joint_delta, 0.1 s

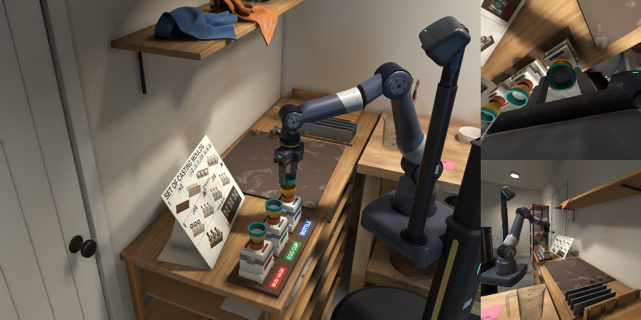R joints -64 31 71 0 78 49, 273 436 209, 0 0 -100, 27 -96 0, 54. Torso joints 511. Base. Camera -743 1324 1050, 72 -49 -50, -57 -82 -1

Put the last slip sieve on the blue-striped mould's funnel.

R497498519498479504490 B500500500
